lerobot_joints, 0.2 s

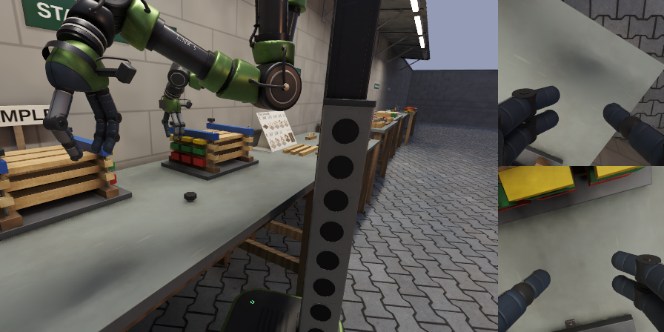R joints -25 1 102 -32 -79 -126, 498 -95 176, -1 0 -100, -87 50 1, 53, tips 0 -36 146, 12 34 146, -12 34 147. L joints 40 -11 128 -32 -91 -133, 300 476 257, -1 0 -100, -9 100 0, 37, tips 0 28 145, 12 -26 146, -12 -27 147. Torso joints 816. Base. Camera -52 805 354, 24 -93 -28, -96 -26 4
{"right_j1.pos": -24.7, "right_j2.pos": 0.8, "right_j3.pos": 102.0, "right_j4.pos": -32.2, "right_j5.pos": -78.8, "right_j6.pos": -126.0, "right_grip.pos": 42, "right_thumb_x.pos": 0.0, "right_thumb_y.pos": -35.5, "right_thumb_z.pos": 145.6, "right_index_x.pos": 11.5, "right_index_y.pos": 34.3, "right_index_z.pos": 146.1, "right_middle_x.pos": -11.5, "right_middle_y.pos": 34.2, "right_middle_z.pos": 146.5, "left_j1.pos": 40.3, "left_j2.pos": -11.3, "left_j3.pos": 127.9, "left_j4.pos": -31.6, "left_j5.pos": -90.7, "left_j6.pos": -133.2, "left_grip.pos": 30, "left_thumb_x.pos": 0.0, "left_thumb_y.pos": 27.9, "left_thumb_z.pos": 144.9, "left_index_x.pos": 11.5, "left_index_y.pos": -26.4, "left_index_z.pos": 146.4, "left_middle_x.pos": -11.5, "left_middle_y.pos": -26.6, "left_middle_z.pos": 146.5, "t1.pos": 816.2, "forward.pos": 0.0, "left.pos": 0.0, "turn_left.pos": 0.0}

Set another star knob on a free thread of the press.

{"right_j1.pos": -24.8, "right_j2.pos": 0.6, "right_j3.pos": 102.2, "right_j4.pos": -32.3, "right_j5.pos": -78.8, "right_j6.pos": -126.0, "right_grip.pos": 42, "right_thumb_x.pos": 0.0, "right_thumb_y.pos": -36.2, "right_thumb_z.pos": 145.6, "right_index_x.pos": 11.5, "right_index_y.pos": 34.6, "right_index_z.pos": 146.2, "right_middle_x.pos": -11.5, "right_middle_y.pos": 34.6, "right_middle_z.pos": 146.6, "left_j1.pos": 40.5, "left_j2.pos": -11.5, "left_j3.pos": 128.2, "left_j4.pos": -31.5, "left_j5.pos": -90.6, "left_j6.pos": -133.2, "left_grip.pos": 30, "left_thumb_x.pos": 0.0, "left_thumb_y.pos": 28.0, "left_thumb_z.pos": 144.9, "left_index_x.pos": 11.5, "left_index_y.pos": -25.9, "left_index_z.pos": 146.4, "left_middle_x.pos": -11.5, "left_middle_y.pos": -26.1, "left_middle_z.pos": 146.4, "t1.pos": 816.2, "forward.pos": -35.3, "left.pos": -0.4, "turn_left.pos": 5.4}
